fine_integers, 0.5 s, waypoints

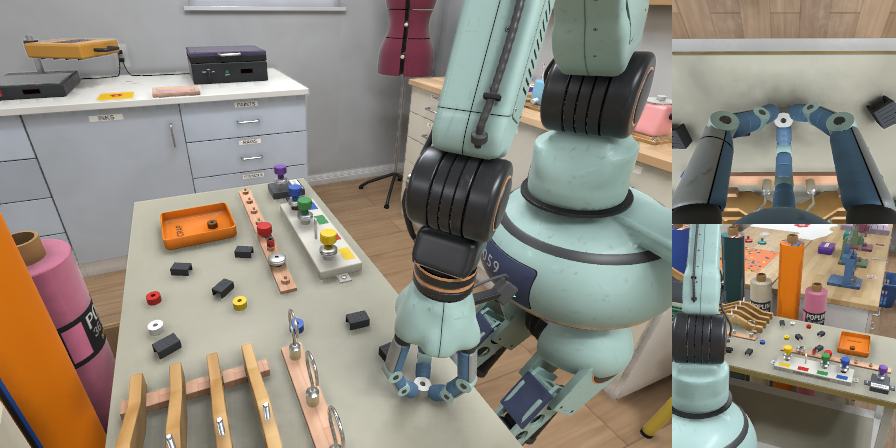R 319 206 14, 0 0 -100, 40 91 0, 15, tips 0 -15 146, 13 8 146, -14 8 146. Base. Camera 507 478 412, -23 -84 -50, -96 26 1
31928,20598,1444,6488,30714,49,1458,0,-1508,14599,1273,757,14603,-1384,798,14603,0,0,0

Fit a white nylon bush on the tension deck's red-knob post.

32251,18412,8136,6494,30716,-23,16,0,-506,14155,-36,-20,13866,-62,16,13863,38,-18,0
